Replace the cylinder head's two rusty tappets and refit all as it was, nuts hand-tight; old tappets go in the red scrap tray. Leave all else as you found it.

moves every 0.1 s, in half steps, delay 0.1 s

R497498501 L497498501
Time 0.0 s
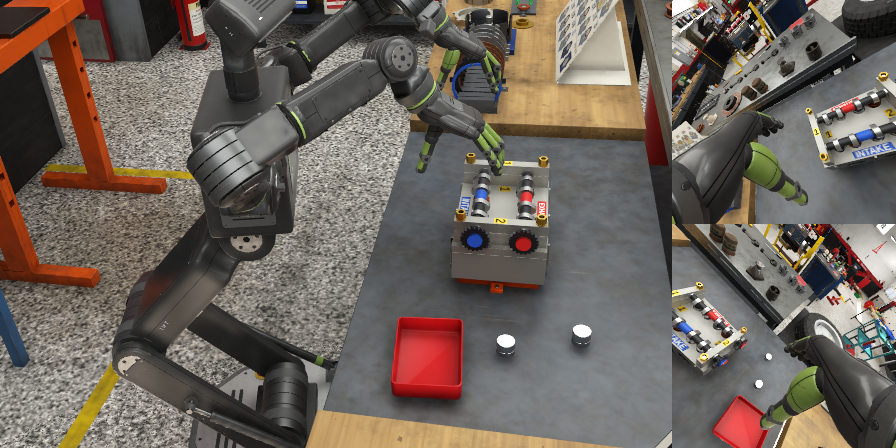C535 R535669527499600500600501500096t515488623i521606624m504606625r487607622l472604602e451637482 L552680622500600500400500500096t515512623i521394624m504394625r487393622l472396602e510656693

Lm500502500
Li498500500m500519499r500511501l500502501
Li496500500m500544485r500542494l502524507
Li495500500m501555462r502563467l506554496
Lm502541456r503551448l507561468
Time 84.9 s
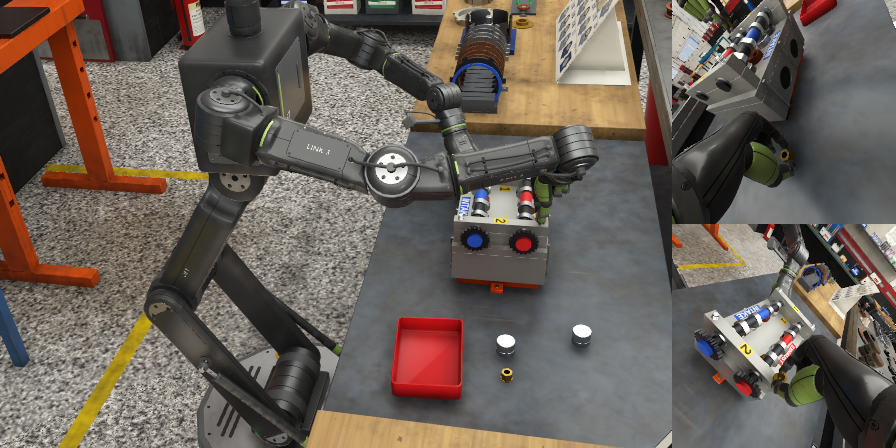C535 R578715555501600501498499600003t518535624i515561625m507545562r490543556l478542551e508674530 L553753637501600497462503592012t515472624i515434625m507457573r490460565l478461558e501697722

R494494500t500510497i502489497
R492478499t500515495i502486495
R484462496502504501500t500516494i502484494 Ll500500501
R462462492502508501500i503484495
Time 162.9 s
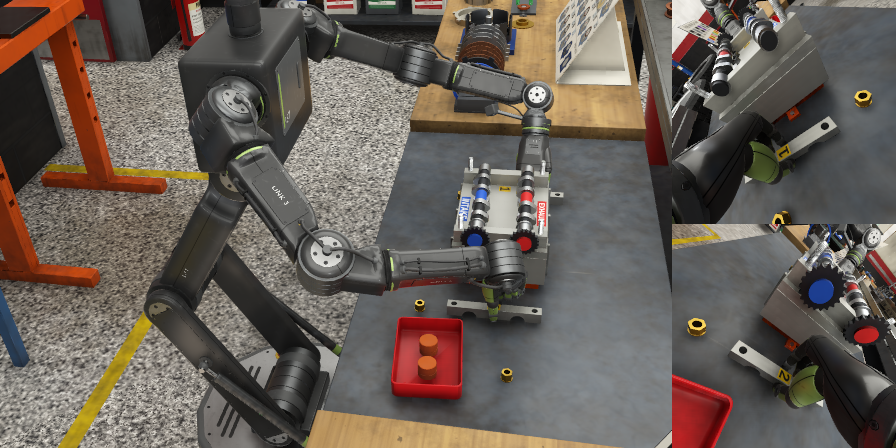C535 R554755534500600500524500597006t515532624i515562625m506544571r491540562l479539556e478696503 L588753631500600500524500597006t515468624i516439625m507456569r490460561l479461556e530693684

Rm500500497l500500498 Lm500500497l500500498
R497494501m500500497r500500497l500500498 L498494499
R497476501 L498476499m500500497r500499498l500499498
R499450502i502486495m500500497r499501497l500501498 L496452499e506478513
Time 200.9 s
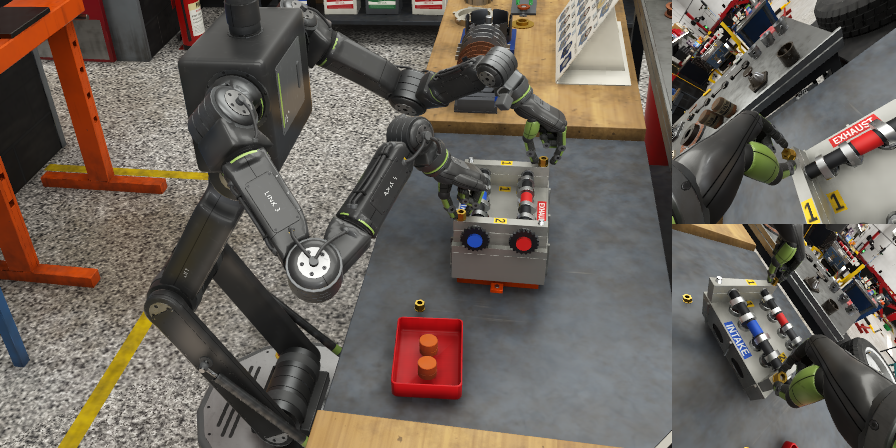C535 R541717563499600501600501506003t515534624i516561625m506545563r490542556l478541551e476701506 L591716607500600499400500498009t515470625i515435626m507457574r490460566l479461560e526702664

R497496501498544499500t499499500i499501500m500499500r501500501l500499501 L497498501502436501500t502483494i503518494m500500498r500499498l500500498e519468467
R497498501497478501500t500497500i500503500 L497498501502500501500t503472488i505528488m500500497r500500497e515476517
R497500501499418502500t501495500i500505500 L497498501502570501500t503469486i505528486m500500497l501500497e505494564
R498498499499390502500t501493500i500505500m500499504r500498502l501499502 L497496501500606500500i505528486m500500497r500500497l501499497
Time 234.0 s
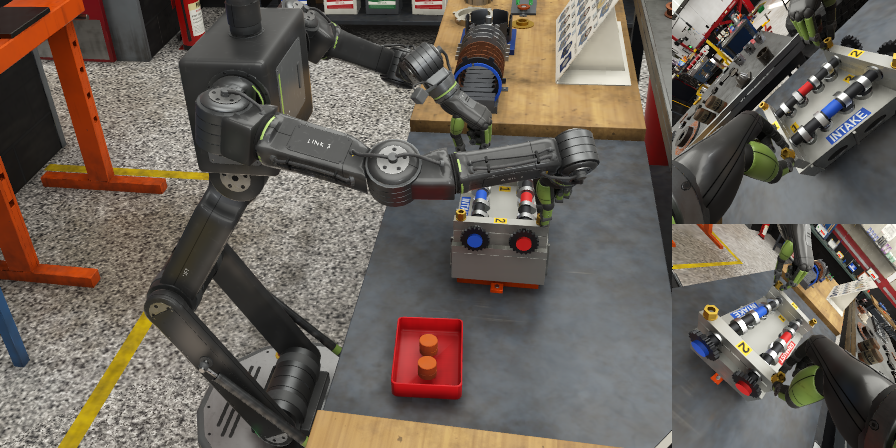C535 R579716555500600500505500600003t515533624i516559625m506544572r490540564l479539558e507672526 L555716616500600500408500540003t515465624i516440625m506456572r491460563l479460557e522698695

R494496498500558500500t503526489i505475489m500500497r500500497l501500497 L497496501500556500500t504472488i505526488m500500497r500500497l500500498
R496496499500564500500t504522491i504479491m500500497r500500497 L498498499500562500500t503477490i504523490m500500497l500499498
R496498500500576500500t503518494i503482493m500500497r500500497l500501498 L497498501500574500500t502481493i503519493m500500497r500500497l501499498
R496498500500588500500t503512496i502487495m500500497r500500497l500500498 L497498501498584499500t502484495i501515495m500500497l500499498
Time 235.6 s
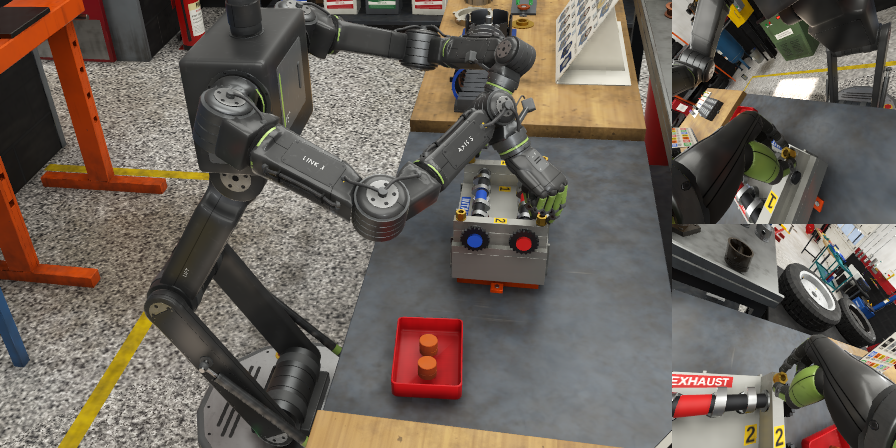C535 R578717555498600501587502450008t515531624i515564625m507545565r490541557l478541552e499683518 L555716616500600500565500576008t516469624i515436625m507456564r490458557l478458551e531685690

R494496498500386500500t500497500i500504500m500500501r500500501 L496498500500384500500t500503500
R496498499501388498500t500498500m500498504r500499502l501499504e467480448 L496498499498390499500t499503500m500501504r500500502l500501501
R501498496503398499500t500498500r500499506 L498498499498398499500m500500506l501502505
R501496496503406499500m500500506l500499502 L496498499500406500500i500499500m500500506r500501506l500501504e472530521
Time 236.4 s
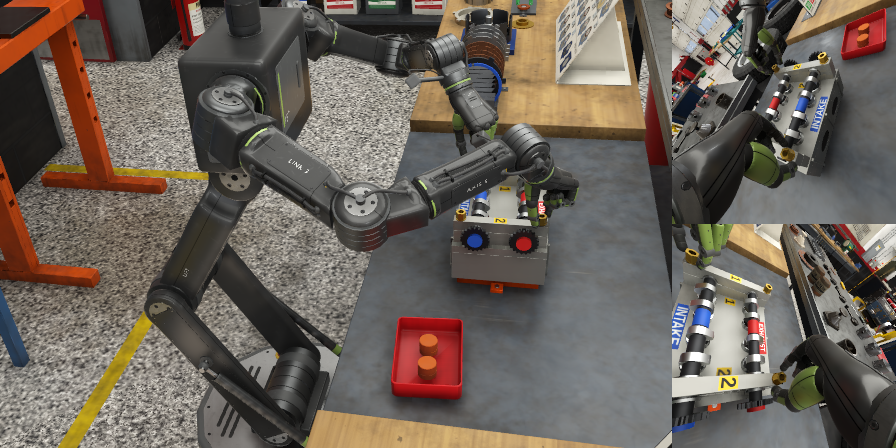C535 R578716555499600500558501582014t515527625i516567625m507544573r491540565l479539557e496678511 L554716616500600500430500571013t515473624i515433625m506457573r490460563l479462558e519697702

R497496501501412498500t500505500i500495500 L498498499500412500500i500504500m500500501
R497498501501422498500t500501500i500499500 L498498499502422501500t500497500i500504500
R498498499500438500500t501515496i502486496m500500499r500500499l500500499 L498498499502438501500t500497500i500504500
R498498499500474500500t500503500i500497500m500500501r499500500l500499500 L498498499503474499500t501488496i502513496m500500499r500499499l500500499
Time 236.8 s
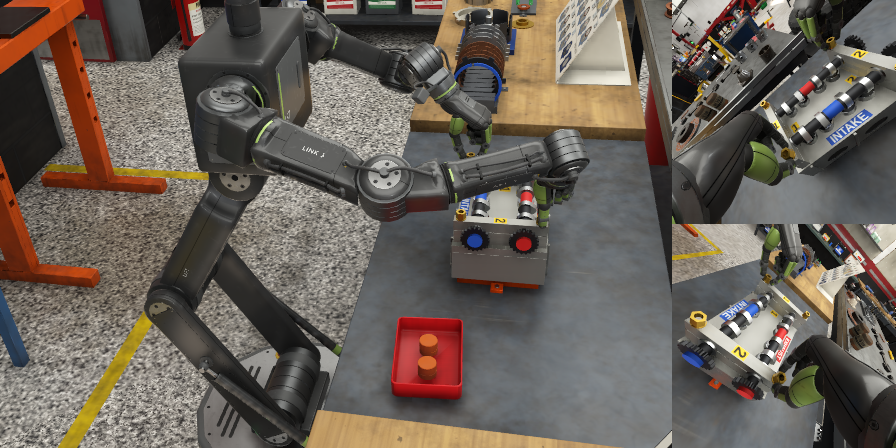C535 R579716555500600501505499600005t515532624i516561625m506543574r491540566l479539559e507672526 L555716616500600499403500523007t515469624i515437625m506457574r490460566l479461560e522702690

R496496500498520499500t501515495i502486495m500500499r500500499l500500499 L496500500503520499500t504469487i506530486m500500497r500500497l500500498
R494496500498552499500t502528488i504474488m500500497r500500497l500500497 L496498500502552501500t506458477i509539476l501500497
R496498500500562500500t503530486i505472486l501500497 L496498500500562500500t505461479i508537478m500500497r500500497
R496498500500572500500t504524490i503478490m500500497r500500497l501500497 L497498501500572500500t505462480m500500497r500500497l501499497
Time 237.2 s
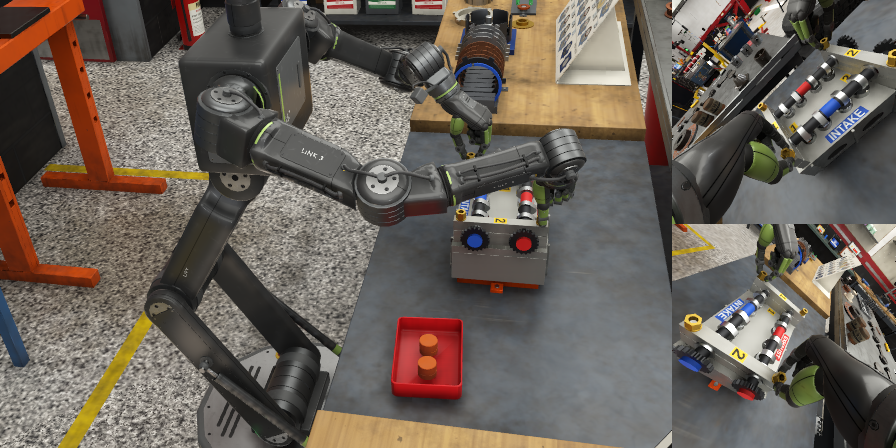C535 R578716555499600500532500595002t513534624i517560625m506543571r490540563l479539557e501677518 L554716616500600500412500548002t515465623i516440624m506457571r490460563l479461557e521700697

R497496501498584499500t505520492i502481492m500500497r500500497l501501498e453514443 L497498501499584502500t505466483i507534482m500500497r500500497
R497498501500590500500t506517494i502484494m500500497l500500498 L497498501499590502500t504472487i506529486m500500497r500500497l500500498e500466539
R497498501500592500500t506515495i501486495m500500497r500500497l500500498e472512472 L497498501498592499500t503477491i504523490m500500497r500500497l500500498e510446534
R496498500500592500500t505514496i501488496m500500497l500500498 L497500501498592499500t502482494i503519493m500500497l500500498e519448516
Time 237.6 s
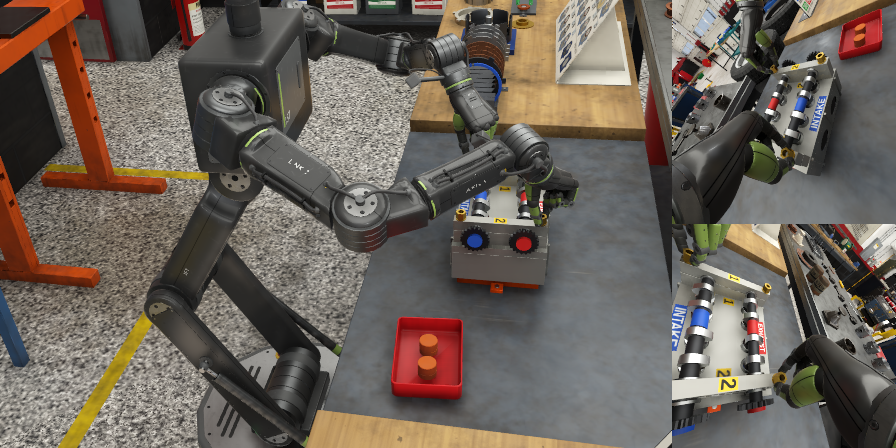C535 R578716555499600500582501557003t514534624i516560625m506544568r490540560l479539554e493680508 L554716616500600501460500591002t515465623i517440625m506456567r491460559l479461554e521692705

R497498503500594500500t504512496i501489496m500500497r500501497l500501498 L499498502497592501500t502487496i501513495m500500497r500499498l500499498
R497498501500598500500t504511497i501490497m500500497l500501498 L497498501499596502500t502490497i499511496m500500497
R497498501500602500500t504509497i501491497m500500497 L500500500500600500500t501491497i501510497m500499498r499499498l500499499
R499498504497610501500t504511497i502488496m500501498r499501498l500501499 L498500499500610500500t501490497i502512496r499499499l500499499
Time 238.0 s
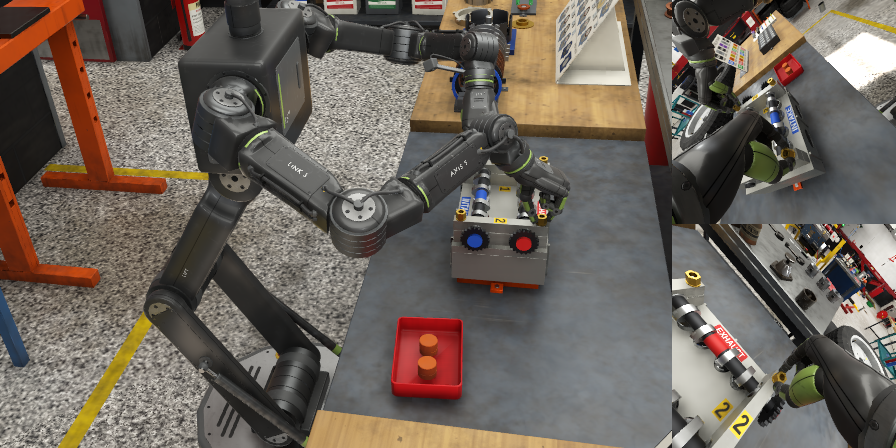C535 R578716555499600501599501489003t515534624i515561625m506544564r491541558l479541552e494681510 L555716616500600500529500596004t516466624i516439625m506456564r490459557l479460552e527687699

R499498504497610501500t502508497i501491497r500501499 L497498501498610499500t500491497i501510497
R499496504497588501500t500502499i500498499m500500501r500500501 L497498501498588499500t499497499i500503499r501500501
R497496503497548501500t500499500i500502500l500499501 L498498499500548500500t500501500i500499500m500501501l500501501
R497498501499476502500t501497500i500504500e491494484 L497498501503474499500t500503500i500496500
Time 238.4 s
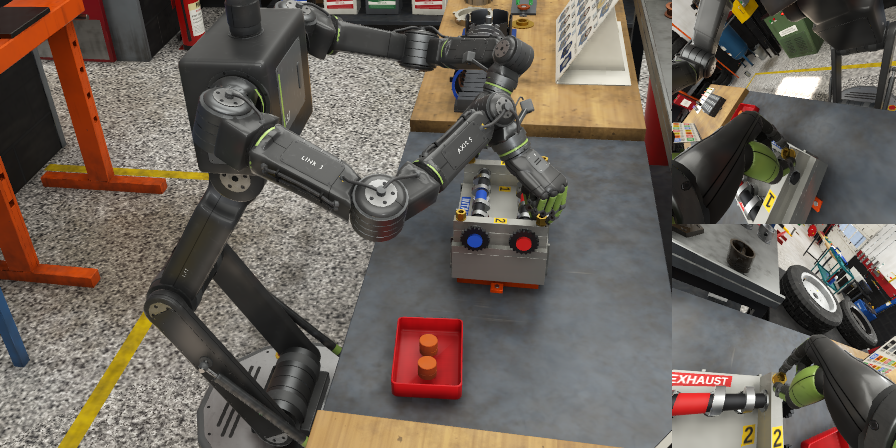C535 R578716555499600501576501435006t514532624i515562625m506544564r490541558l478541552e502682522 L555716616499600499578501562005t516467624i515438625m506456563r491459557l478459552e533685685

R496498499499414502500t501495500i500505500m500500501 L497500501503412499500t499505500i500495500
R494498498500388500500t500494500m500499505r500499504l501499502 L495498502501388498500
R494498500502384501500m500500505l501499505e458490443 L494498500500386500500
R497498497503394499500m500500503e473480459 L496498500498394499500t500502500m500500505r500501503l501501503
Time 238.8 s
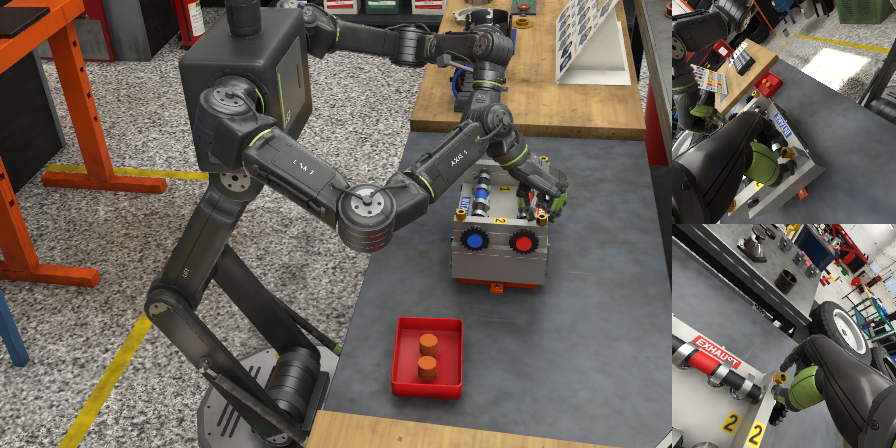C535 R578717556498600500600502500013t515527624i515567625m506543568r491540561l479539554e494681509 L554716616500600501517499598012t516472624i515433625m506456564r491459558l478460552e525688701

R501496496503402499500m500500502r500500502 L498498499498404499500m500500506r499501506l501501504e471514536
R501498498501406498500m500500502r500500502l500500503 L496498499500410500500m500500506l500500503e473548502
R501498498503410499500m500500502l500500502 L498498499500410500500t500501500m500500502r499500504l500500502e477566476
R499498497502410501500t500501500m500500505r499500503l500500502 L498498499500410500500t499499500i499501500m500500505r500500503l500500504
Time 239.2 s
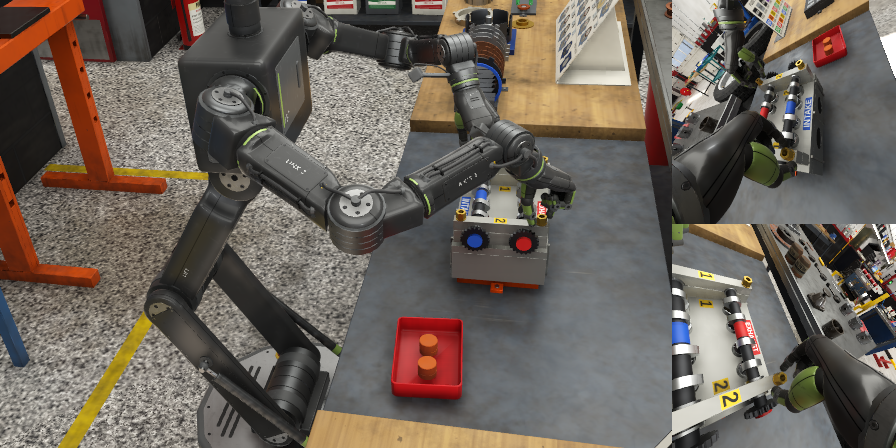C535 R578717555499600500577501564014t515526624i515567625m506543570r491540564l479539559e493678508 L554716616500600500451500587013t516473624i515433625m506457570r490460564l478460556e519696704

R498496499501412498500t500504500i499497500 L498498499500410500500t500497500i500504500
R497496501501412498500 L497498501500412500500
R497498501500416500500i500496500r500500501 L497498501500416500500t500497500i500504500
R497498501501428498500t500503500i500496500 L498498499502428501500t499497500i500504500
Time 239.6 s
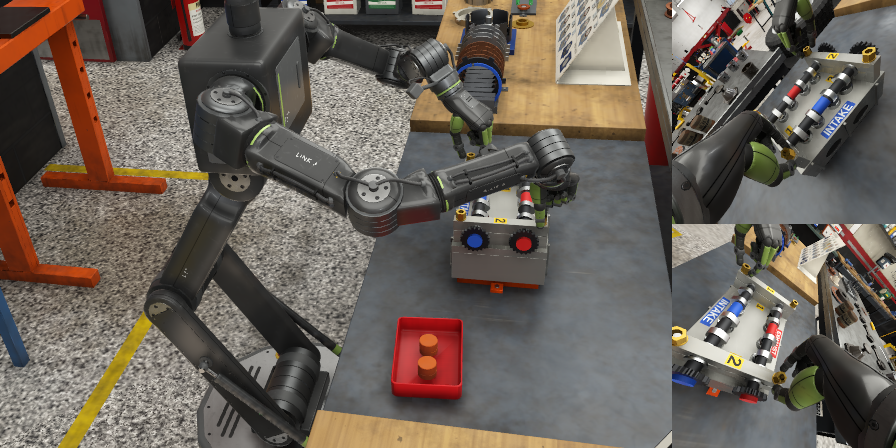C535 R578716555499600501523500597009t515529624i515565625m506543574r490540566l479539560e503675520 L554716616500600499408501540009t515470624i515436625m507457574r490460566l479461560e520702695

R497498501501444498500i500496500 L498498499502444501500
R496498499500468500500t500503500i500497500 L496498499502468501500t500498500i501504499
Rt501506499i501493498m500500499 L496498500t502482494i503519493m500500498r500499498l500500498
Rt503525490i505475489m500500497r500501498l500500498 Lt505467485i507533483m500500497r500500497l501500497
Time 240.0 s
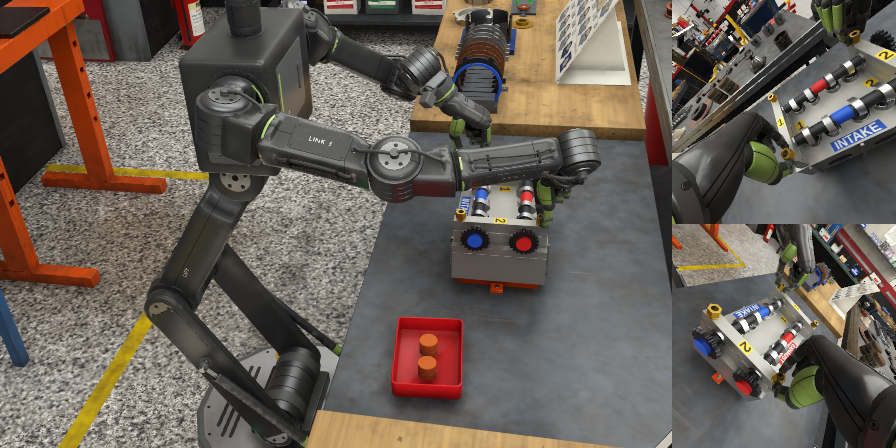C535 R579716555500600501497499600005t515532624i515561625m506543574r490540566l479539560e509670530 L555716616500600499401500514004t515467624i516439625m507457574r490460565l478461559e522704687

Rt505539479i508462477r500500497 Lt505464482i508536480m500500497r500500497
Rt505537481i508464479m500500497r500500497l501500497 Lt504467484i507535481m500500497r500500497l501499497
Rt504534483i507465481m500500497r500500497 Lt504470486i506532484m500500497r500500497
R493496502t504531485i507468483m500500497r500500497l501501497 Lt504474489i506528487m500500497r500500497l500500498
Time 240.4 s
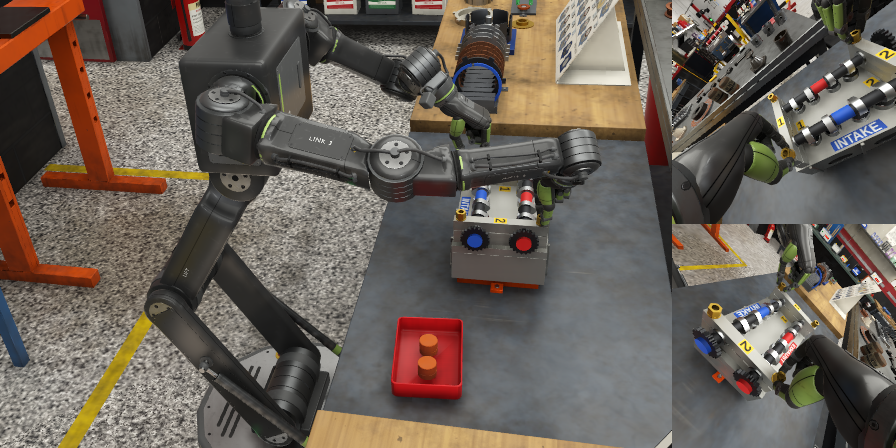C535 R579717555500600501497499600002t515534623i516560625m506543571r490540563l479539557e509670530 L555716616500600500401500515002t515466623i516440625m507457570r490460561l479460556e522703687

R491496501t503525489i505473488m500500497r500500497 Lt503480492i504522490m500500497r500500497l500500498
Rt502520492i504479491m500500497r500500497l500500498 Lt502486495i503516494m500500497l500500498
Rt502515495i503483494m500500497r500501497l500500498 Lt501491497i502512496m500500497r500499497l500499498
R491496501t503511497i501487496m500500497l500500498 Lt501493498i502510497m500500497l500499498
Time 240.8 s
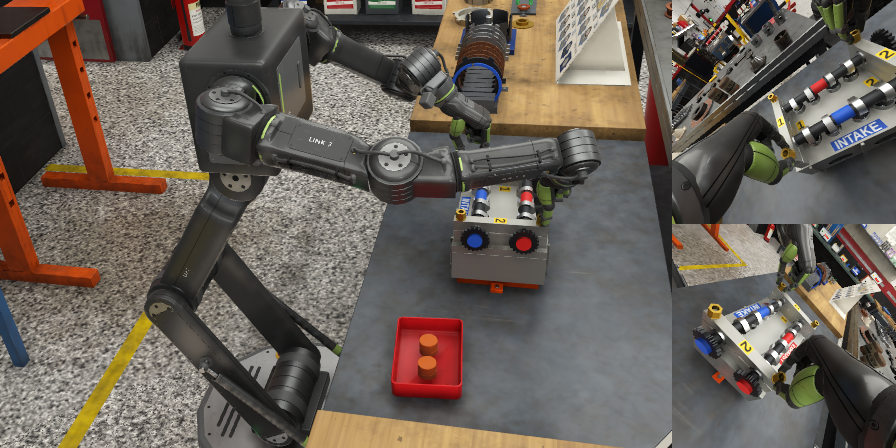C535 R579716555500600501497499600002t513534623i518560625m506543567r490540559l479540554e509670529 L555716616500600500401500515003t515466623i516440625m507456566r491460558l479460553e522703687

Rt504508498i499490497m500500497r500501498l500501498 Lt501492498m500500497l500499498
R494496500498510499500t505506498i500493497r500501498 L497498501500510500500t501487496i502515495m500499498r499499499
R494496500498536499500t505505499i500495498m500501498l500501499 L497498501500536500500t501484495i502518493m500499498l500499499
R494496500500558500500m500501499r500502499 L496498500500558500500r499498499
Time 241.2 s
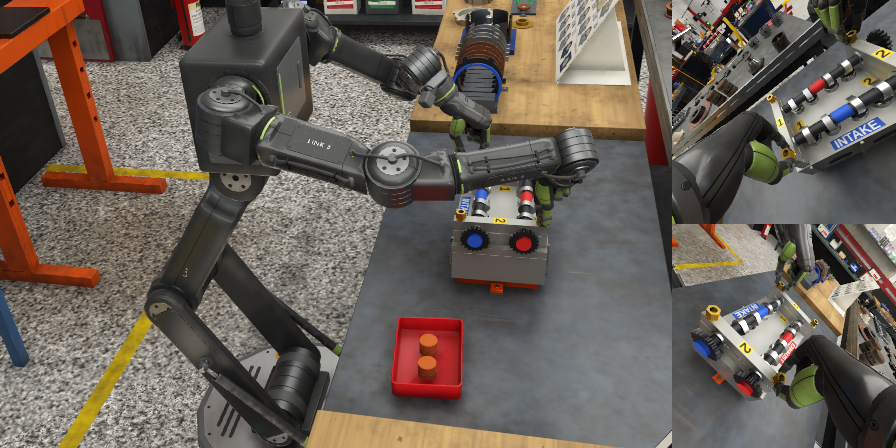C535 R578716555500600500508500600004t514532624i516560625m507544564r490541557l478541552e506673524 L555716616500600500403500526004t516467624i516440625m507456563r490459556l478458551e522703690

R494496500500568500500t504510497i502489497m500501500e453528434 L496498500500568500500
R496498500500578500500t504518494i504481493m500500501r499501501l500500501 L497500501500578500500
R496498500500588500500t504523491i505475490r499500500 L497498501498586499500t501486495i503517494
R496498500501592498500t503521492i503477490m500501500l500501500 L497498501498590499500
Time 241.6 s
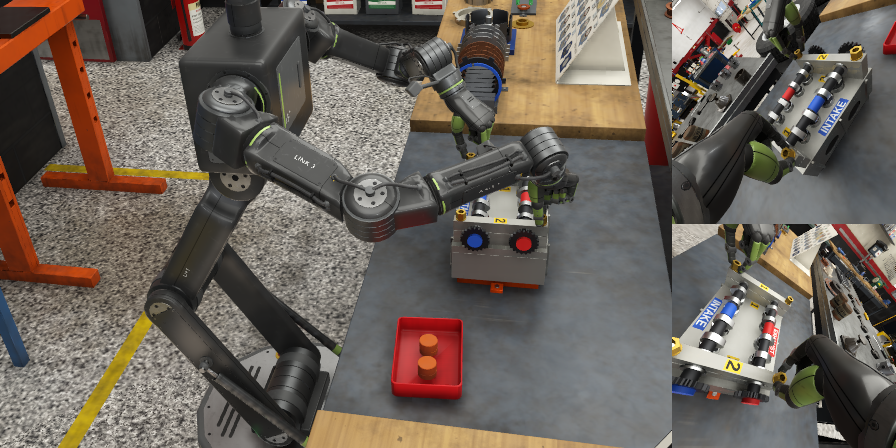C535 R578716555499600500560501580003t515534623i516561625m507544564r490543557l478541552e496678510 L555716616500600500432500573004t515466624i516440625m507455563r490457556l478458551e519698701

R496498500501594498500t504520493i504478491 L497498501498594499500e511458528
R496498500500594500500t504518494i504479492m500501499l500500499 L497498501500594500500e524446516
R495498502500594500500t504517494i500480492m500500499r500501499 L499498502499594502500t501487496i503516494
R497498503498598499500t505514495i498482493 L499498502497596501500
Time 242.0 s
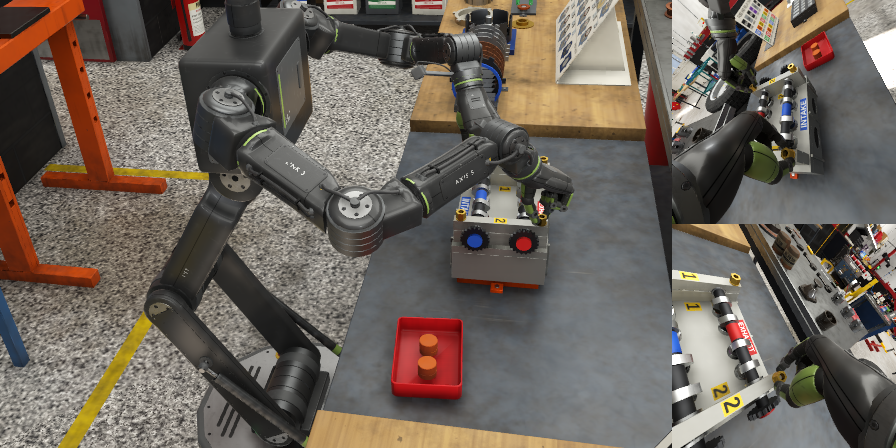C535 R578716555499600500597501524003t514535623i518561626m507545563r489543556l478542551e492678506 L555716616500600501494499600004t515466623i516440625m507455563r490457556l478458551e523690704

R497498501498604499500t505509497i500486495 L499498502498602499500
R496498500500610500500t503507498i502488497 L497500501500610500500
R496498500500608500500t500505499i501492498 L498498499500608500500t500492497i501511496
R496496500497586501500t499501500i500498500 L497498501500584500500t500498499i500503499
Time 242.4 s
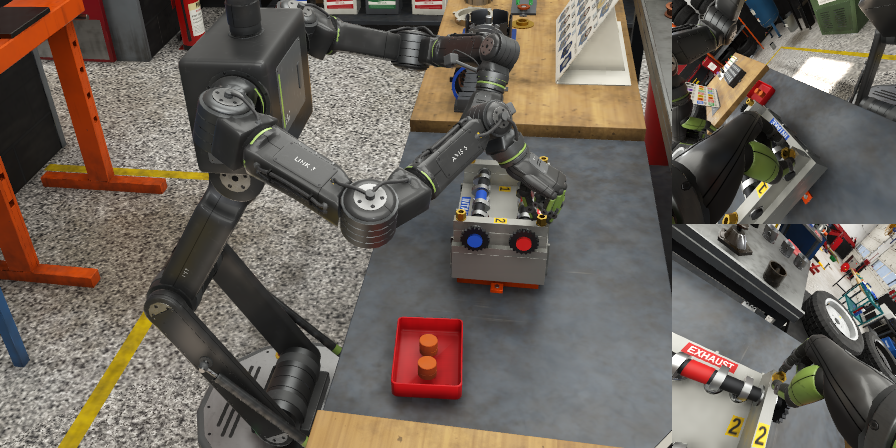C535 R578716555499600502586502449004t518534624i515562626m507545563r490543556l478541551e499680516 L555716616500600500566500575004t515466624i516440625m507455563r490457556l478458551e531687689

Rt499499500i500501500 L497498501t500501500i500498500
R496498500498468499500t499497500i500503500 L497498501501466498500t500503500i500496500
R496498500500410500500t499494499i500505499m500500501r500499501l500500501 L497498501501408498500t500505500i500496500
R496498500500388500500t499494500i500505499m500499505r500498503l501498503 L496498500500386500500t500504500i500497500e460512585
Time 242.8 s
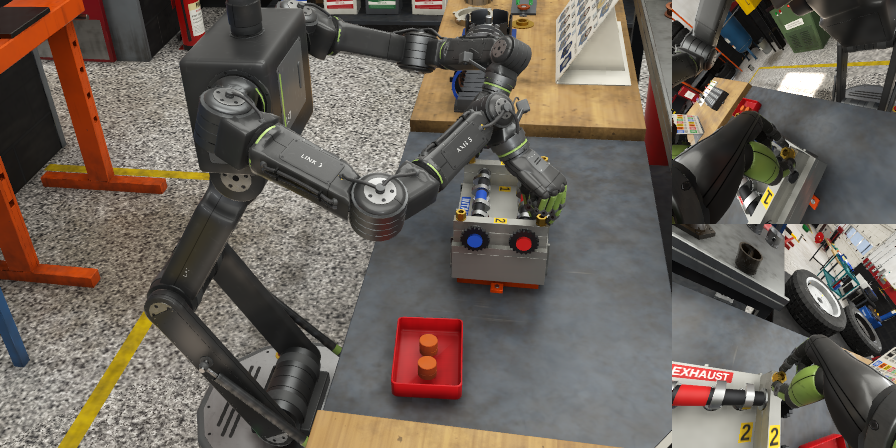C535 R578717555498600500592502461009t517531624i515565626m507545563r490543556l477541551e498680514 L555716616500600501555499584009t515469623i516435625m507455563r490457556l478458551e529688693

R497496501501386498500t499496500m500499504r501496505l501497504e461484446 L496498499500388500500t500502500
R498496499503394499500t499498501i500501500m500498508r500498506l501499502 L498498499498396499500t500501500i500499500m500501505r500501502l500500502
R501496496503406499500i500499500m500499507r500500504l501498503 L498498499498408499500t500502501i500499500m500501506r500502506l501502505e471522531
R501498498503412499500r500500502l500501504 L498498499498412499500m499500507r500501505l501503505e471554497
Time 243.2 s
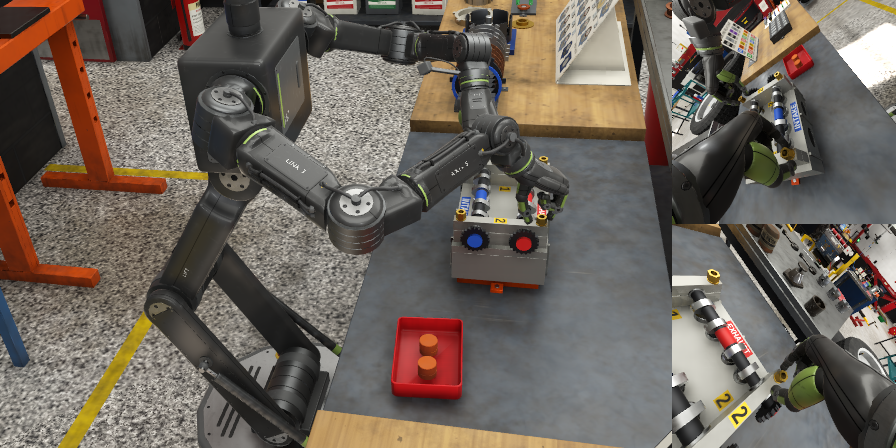C535 R577716555498600499593502537014t516527624i515569625m507543571r490540562l478539555e492678506 L555716616500600500481500598012t515472624i516433625m507456567r490459558l478459553e522690705

R500496500503412499500r500500502 L496498499500412500500m500500502l501502505e474570473
R500496500503410499500t500503500i500499500m499501502r500500503l500501503 L498496499500410500500t500498500i500502500m500500506r500501505l500501505
R498498499503410499500t500506500i500496500 L498498499500410500500t500495500i500504500m500500505
R497498501501410498500 L498498499500410500500t500495500i500504500
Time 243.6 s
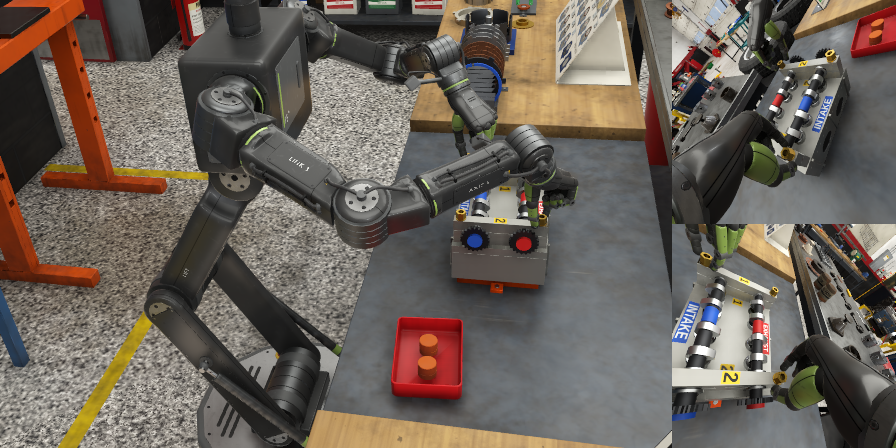C535 R578716555499600500552500586011t516529625i515567625m506544574r490540565l478539559e497677512 L555716616500600500425500566011t515471624i516435625m507457573r490460565l478461559e519701699

R497496501501412498500i500496500 L498498499500412500500t500496500i500505500
R499496502501428498500t499502500i500496500 L498498499502428501500t500493498i500508498m500500499l501500499
R497498501501454498500t500506498i500495499m500500499 L497498501502454501500t502477491i503523491m500500497r500499498l501500497
R496498500498502499500t501520493i502483494m500500497r500500498l501500498 L496498500502502501500t504468485i506530485r500500497
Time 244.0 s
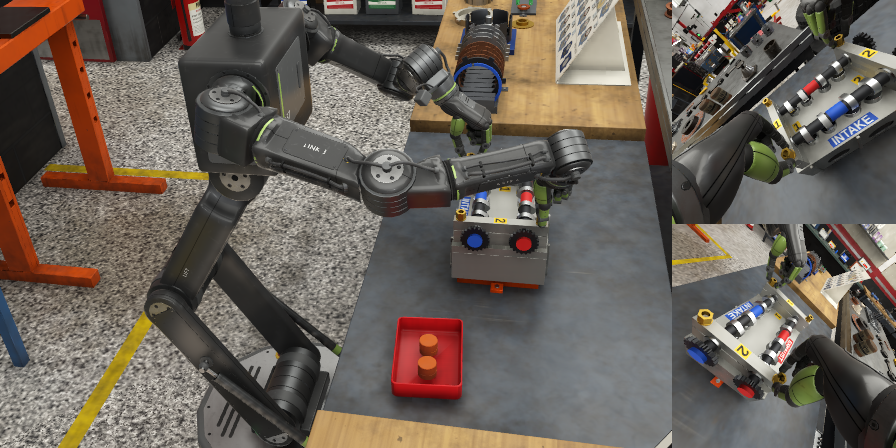C535 R578716555500600501503499600006t516532625i516562625m506544574r490540566l478539560e507672526 L555716616500600499402500520004t515467624i516440625m506456573r490460565l479461559e521705688

R496498500497544501500t502523491i503480492r500500497 L496498500501542498500t504471487i506528487m500500497l501500497
R496498500500564500500t502524490i504479491m500500497l501500497e457524434 L496498500500562500500m500500497r500500497l501500497
R496496500500572500500t504527488i505476489m500500497r500500497 L497498501500570500500t503474489i505526488m500500497r500500497
R496496500500582500500t504527489m500500497r500500497l501500498 L497498501500580500500t503477491i505523490m500500497l500500498
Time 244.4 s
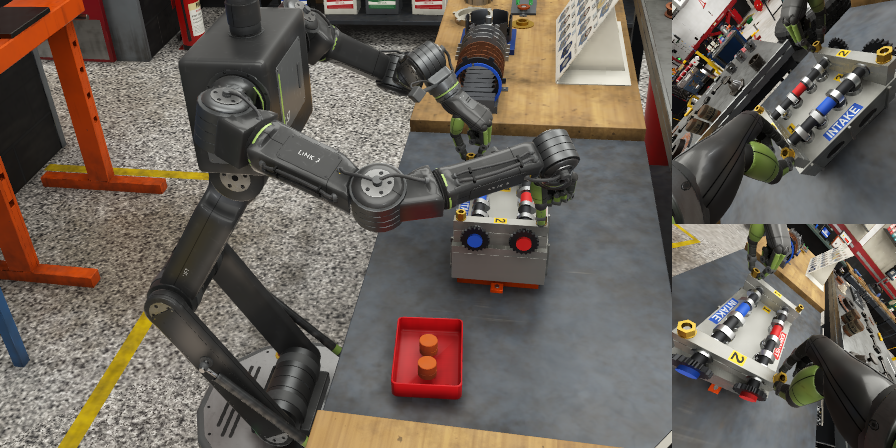C535 R578716555499600500542500591002t514535624i516561624m506544571r490540563l479539557e499676513 L555716616500600500417500556003t515465623i516440625m507456569r490460561l479461555e519702697

R497498501498588499500t505526490m500500497l501500498 L497498501500586500500t502482494i503518493m500500497r500499497l500500498
R496498500498590499500t505524491i504478491m500500497r500500497l500500498e470512471 L497498501499586502500t502485495i503515494m500500497l500500498
R496498500500590500500t505522492i503481493m500500497l500500498e482526491 L497498501497586501500t501487496i503514495m500500497r500499497l500499498
R498498499500590500500t505517494i503484494m500500497r500501497l500500498 L497498501498586499500t501489497i502512496m500500497
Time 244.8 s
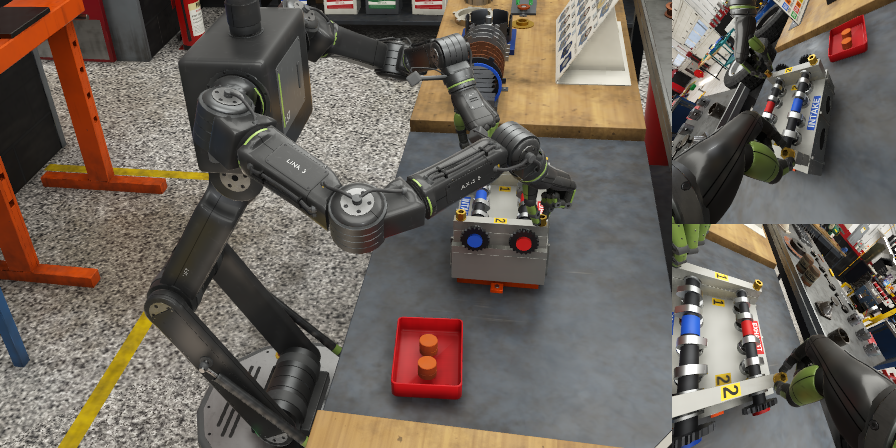C535 R578716555499600500588501547002t513535624i515561625m506544567r490540559l479540554e492679506 L555716616500600500467500594003t515466624i516439625m507456566r490459558l479460553e519697703

R498498499500594500500t504513495i502487495m500500497l500501498 L497498501500590500500t501488496i502513495r500499498l500499499e523492468
R496498500498598499500t504509497i502490497m500500497l500501498 L497498501500596500500t501484495i502517494m500499498l500499499
R498498499497606501500m500501498r499501499 L498498499500604500500t501484494i503518493r500499499
R498498499497612501500t502510497i502488496 L498498499498608499500t501485495i503516494
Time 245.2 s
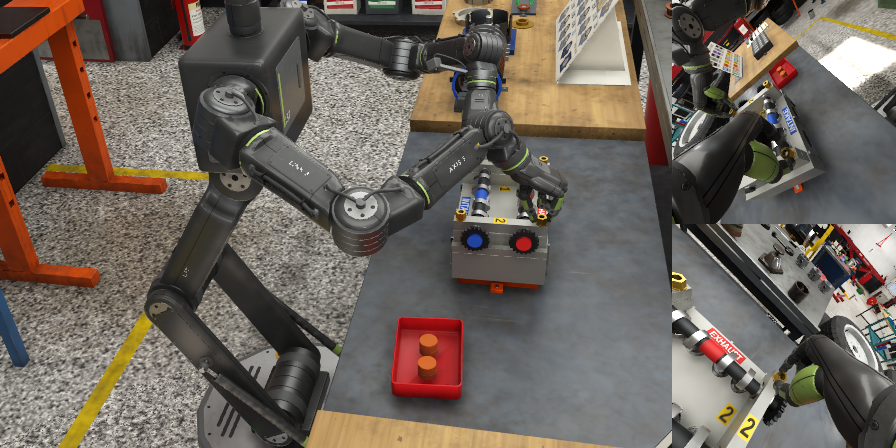C535 R578717555499600501597501477003t515535624i516562625m506545563r490541557l479541552e495681512 L555716616500600500536500593004t515466624i516439625m507455563r490458556l478459551e526694694

R497498501497588501500t500504499i500495499m500500501r500501500 L497498501498582499500t500494498i501507498
R496496500497546501500t499500500i499501500r501499500l500500501 L497496501500542500500t500501500i500499500m500501501
R494498498497480501500t500498500i500503500 L497498501501482498500t500503500i500497500
R496498499500420500500t500496500i500504500 L496498500501426498500t500505500i500496500
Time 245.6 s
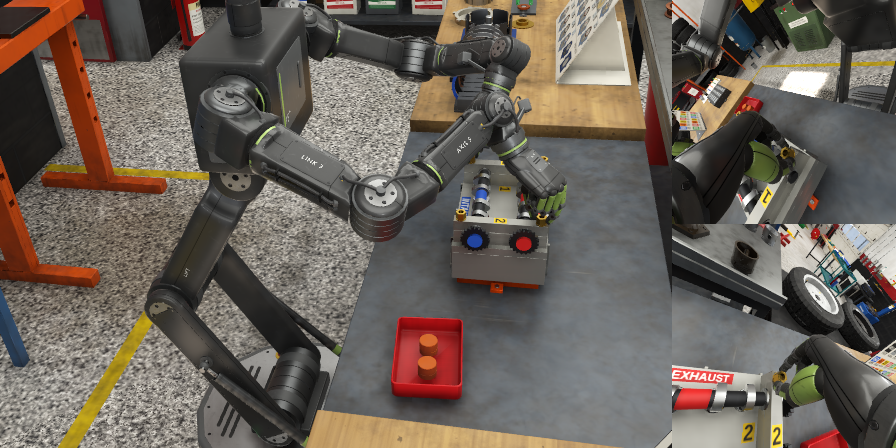C535 R578717555499600500585501448005t515534624i515564625m506545564r491541557l478541552e500682518 L555716616500600500563500578006t516467624i516437625m507456564r490458556l478459551e529692688

R494498498500394500500 L496498500500402500500
R496496499500390500500e465482448 L496498499500402500500i500498500
R499498497502396501500i500501500e477466459 L498498499500410500500t500497500i500503500m499501511r500502510l501502508
R501498496503404499500t500498500r500500501 L498498499500416500500
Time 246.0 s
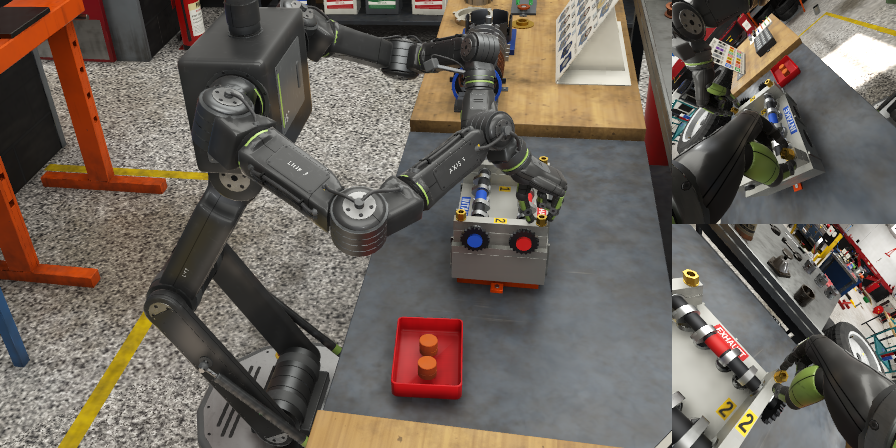C535 R577717555498600499597502523010t515531624i515568625m506545564r491540557l478541553e492678506 L554716616500600500497500600010t515471624i516434625m507457566r490459558l478460553e522696700

R501496498503410499500t501496500i500499500m500499505r499500503l500500502 L498498499500420500500
R499498497503410499500m500499507r500499504 L497498501498436499500m500499502
R500496500503412499500t500497500m500499507r500500506l501499505 L497498501498456499500t502480493i503520493m500499498r500499499l500500499
R498498499501414498500t500504500i500496500m500500506r500500506l501499506 L498498499499472502500t505462480i508537479m500500497r500500497l500500497
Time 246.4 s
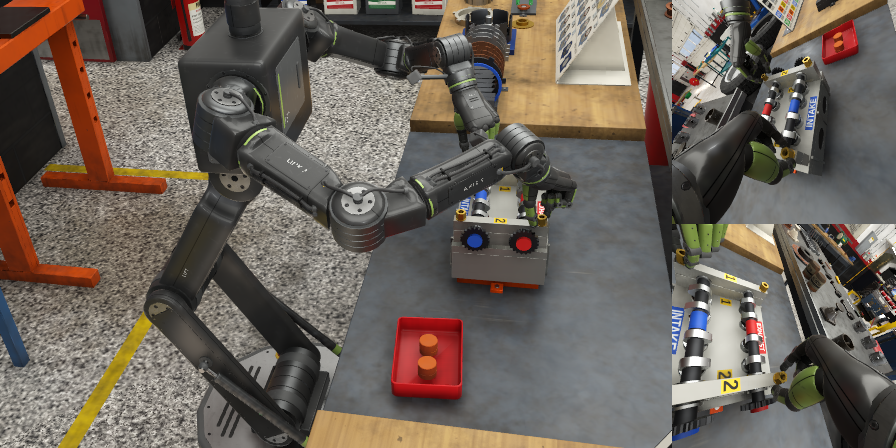C535 R578716555499600500563500577013t515527624i515567625m506543571r491540562l478540555e495677509 L555716616501600500452501588004t515466624i516438625m506457574r490460566l479461559e519697703

R497496501501416498500t500504500i500496500 L498498499499486502500t507454470i510544469m500500497
R497496501501422498500i500495500 L497496501500496500500t506457474i509540473m500500497r500500497l501499497
R499498502500426500500i500498500 L497496501t506460477i508538477m500500497r500500497
R498498499500440500500t501511497i502488496m500500499r500500499l500500499 Lt506463480i508537479m500500497r500500497l501499498
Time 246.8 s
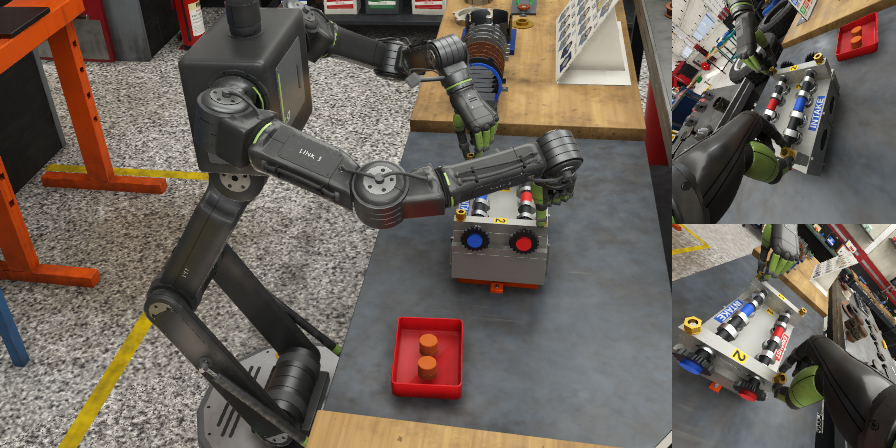C535 R578716555500600501510499599007t515531624i516563626m506543574r490540566l479539560e506673523 L554716616500600499447500584001t515464623i516439624m506456570r490460562l479460555e518698703

R498498499500454500500t503529488i505471487m500500497r500500497l500500497 Lt505466483i507535482m500500497r500500497l500500498
R496498499498468499500t505542477i508461476 Lt504471486i505530485m500500497r500500497l500500498
R494496500499484497500i508461476m500500497r500500497l501500497 Lt504474489i505527488m500500497l500500498
R494496500499494497500t505539478i508463477m500500497r500500497l501501498 Lt503478491i504523490m500500497r500499498l500499498
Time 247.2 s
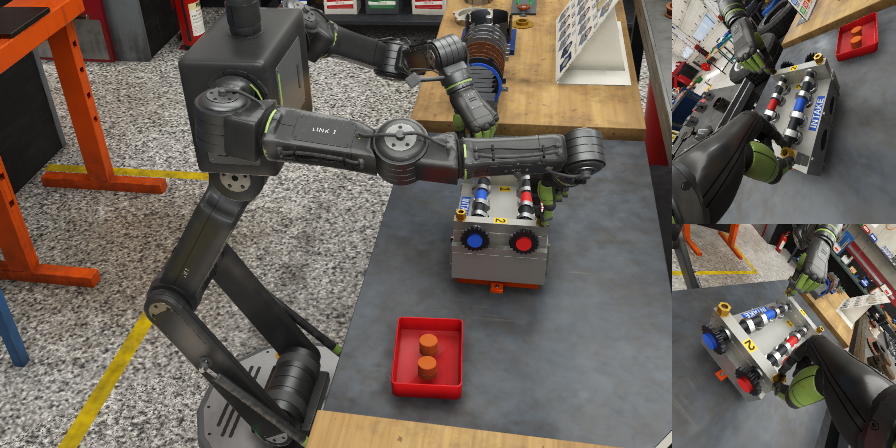C535 R578717555500600501485499599002t516534623i516559624m506543571r490540563l479540557e512666537 L555716616500600499447501585002t516465623i517439625m506456566r491460559l479460553e519698703

Rt504536481i507465480m500500497l501501498 Lt502482493i503520492m500500497
Rt503531485i506470484m500500497r500500497l500500498 Lt502483494i503518494m500499498r499499498
Rt502526489i505474488m500500497l500500498 Lt502482493i503518493r499499499l500499499
Rt501521492i503480491m500500497r500501497l500500498 Lt502480493i502520492
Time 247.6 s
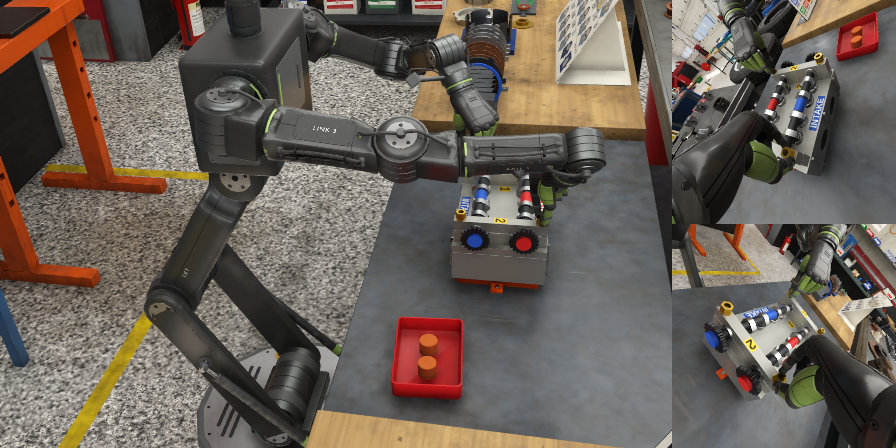C535 R578717555500600501484499599002t516534623i516559624m506544567r491540559l479540554e512666538 L555716616500600499447501585003t516465623i517439625m506456563r490459557l479459551e518698703

Rt501516495i503484494m500500497l500500498 L494498498t502481493r500498499
Rt500513496i502487496m500500497l500501498
Rt500512496i502488496r499501498
Rm500501498l500501499
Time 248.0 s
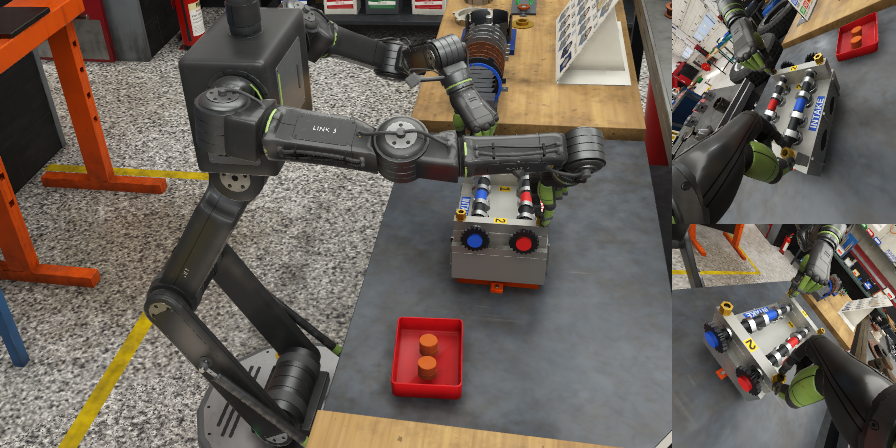C535 R578716555500600501484499599004t516533624i516560625m507544564r490541557l479541552e512666538 L554716616500600499447501585003t515465623i516439625m506455563r490457556l478458551e519698703

Rt500513496r499501499l500501499
R494498500500502500500t501518494i503482493r500502499 Lt503482493i503519493
R494498498500512500500t501520493i504480492 L496496500500510500500
R494498498500524500500 L496496500500524500500
R494498498500532500500 L496496499500532500500
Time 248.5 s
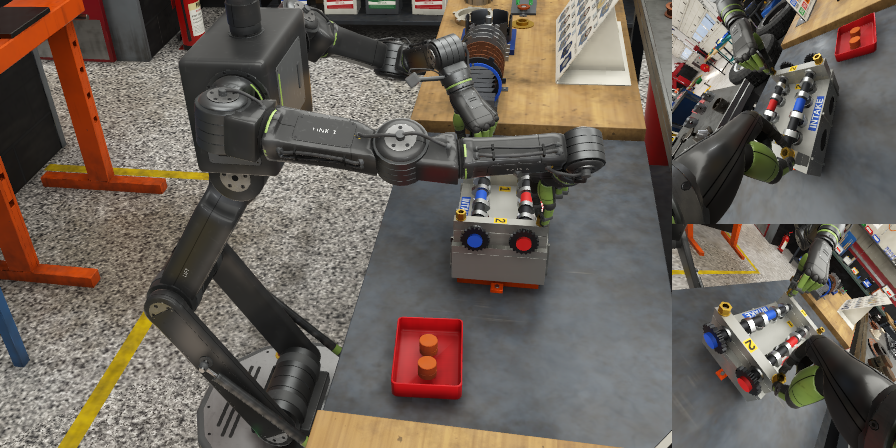C535 R578716555500600501490499600004t516533624i518560625m507545563r490543556l478542551e510669531 L554716616500600499451501587003t515465623i516438625m506455563r490457556l478458551e519697703

R494498500500534500500i501481492e471524448 L496496499500534500500
R494498500500534500500 L498496499500534500500
R494498500500534500500t504518494i500483493 L498496499501534498500
R496498499500548500500t506516495i501484494 L496496499501548498500
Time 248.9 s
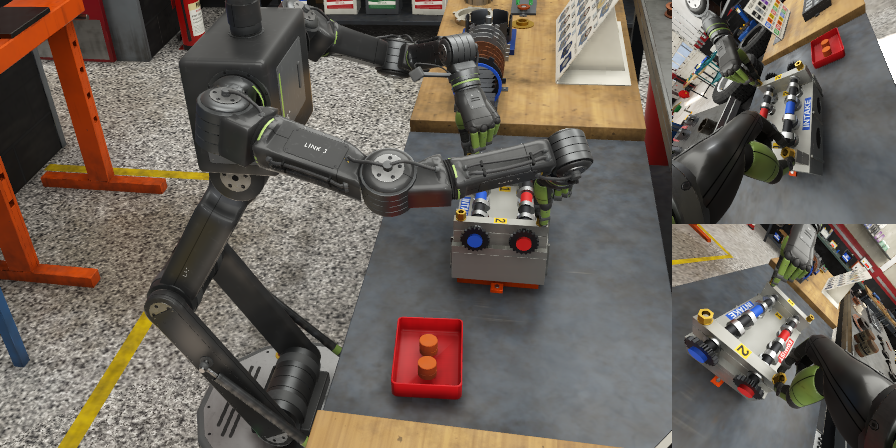C535 R578716555499600500515500599003t512534624i518559625m507545563r490543556l478542551e504674520 L555716616500600500474500597003t516465623i517439625m506455563r490457556l478458551e520696703

R496498499500572500500i501486495e453518439 L496496499500572500500t502483494i502518493
R496498499498588499500t506514496i501487496 L498496499500588500500
R494498498500592500500t505513496i501488496 L496498499500592500500
R494498500501590498500t505511497i501489496e470522473 L496498500500590500500
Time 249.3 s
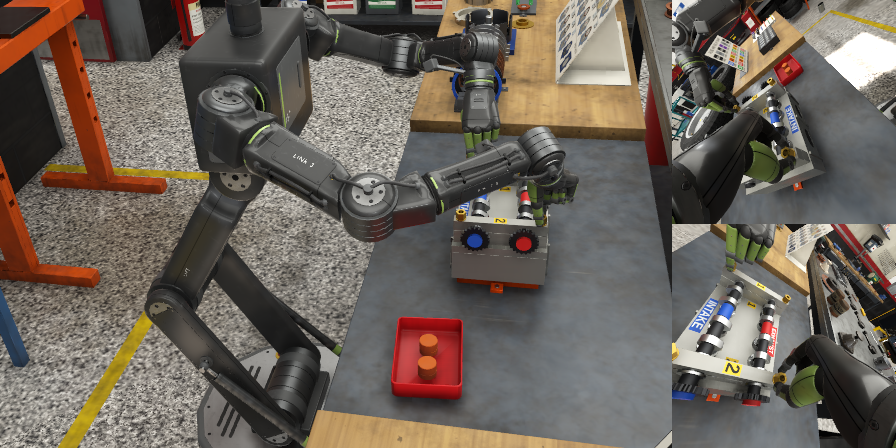C535 R578716555499600500563501577004t514534624i517560625m507545563r490543556l478542551e494677508 L555716616500600500527500596003t519465624i515439625m506455563r490457556l478458551e526693695

R496500500500594500500t505509498i500491497e483546500 L496496500500594500500t498484494
R496500499500596500500t505507499i500493498e498550521 L496496500500596500500t498486495i503516494e539464427
R500498494498570499500t499501499i500497499 L497496501500568500500t498494498i501507498e530462451
R501498492498532499500t495496500i500501500 L501496498501528498500t500501500i499498500
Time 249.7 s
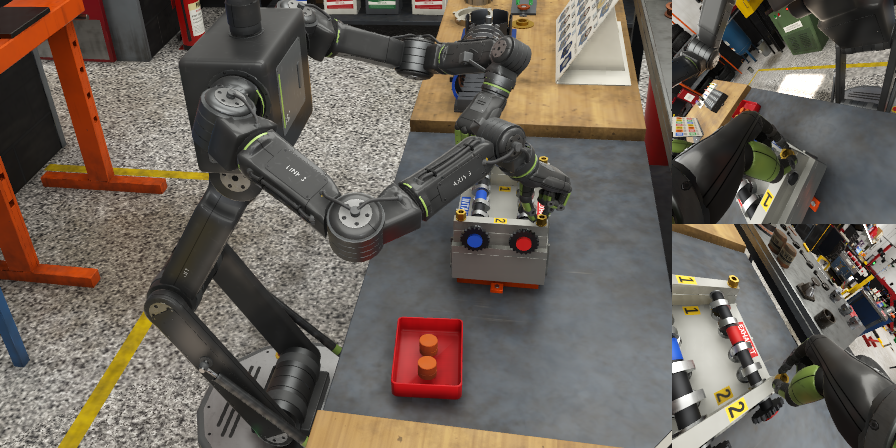C535 R577716556500600501597500523001t518537624i516560625m507545563r490543556l478542551e492685509 L554716616499600500581501558002t519465623i516441624m506455563r490457556l478458551e533687683

Rt496494500i500503500 L501498496t500504500i499495500
Rt497494500i500506500 Lt500506500i500494500
Rt500494500i500506500m500499504r500498504l501498502
Rt501495501i499505500m500498507l500499503 Li500498500
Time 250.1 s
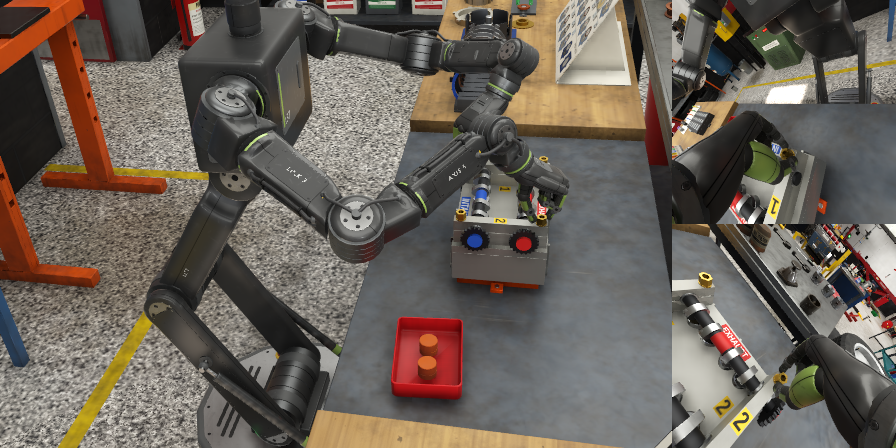C535 R578716555500600500599500515010t513530624i516565625m507545563r490543556l478542551e492685509 L555716616500600500585500553009t520469623i515435624m506455563r490457556l478458551e533686682

Ri499502500m500498508r500498507l501498506
Rm500500506l500500504
Rt501500500l500500502 Lt500501500
Rm500500502r500500502l500500502 Lt498502501i500499501m500501505r500501502l500501501
